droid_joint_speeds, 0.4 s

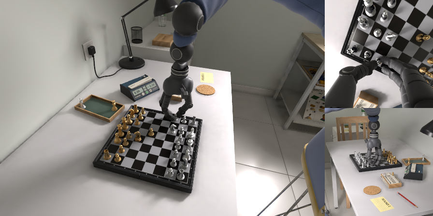R joints 113 46 -119 129 -71 4 141, 586 -231 47, 0 0 -100, 87 50 0, 8, tips 0 -14 177, 15 13 178, -15 19 178. Torso joints 537. Camera 442 338 532, 26 -74 -62, -93 -36 4

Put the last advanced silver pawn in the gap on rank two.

[0.04, 0.01, 0.03, 0.02, -0.03, 0.06, 0.04, 0.97, 0.000, 0.000, 0.000, 0.000, 0.000, 0.000, 0.000, 0.000, 0.000, 0.000]
